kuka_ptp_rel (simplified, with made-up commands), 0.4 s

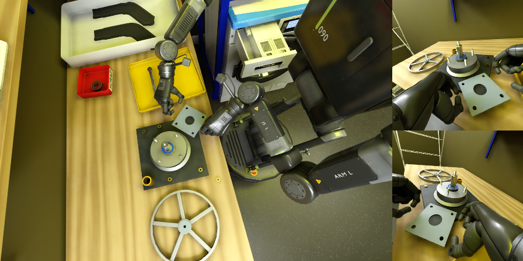R joints 50 44 -76 83 105 -36 -23, 454 -110 39, -24 38 -90, 71 69 10, 24, tips 16 17 107, 17 68 108, 6 43 74, -10 41 66, -22 39 59. L joints 22 11 -75 108 -26 -102 119, 359 -13 41, 37 -25 -90, -71 -69 -10, 0, tips 18 -38 107, 19 -56 108, 6 -44 74, -10 -40 66, -21 -39 60. Torso joints 373. Base. Camera 412 222 710, -2 -31 -95, -97 23 -6

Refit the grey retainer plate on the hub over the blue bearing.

R: GRIP(13.0)
R: SET_thumb({thumb_x 0.1, thumb_y 6.2, thumb_z 0.0})
R: SET_index({index_x 0.0, index_y -6.2, index_z 0.1})
L: GRIP(0.5)
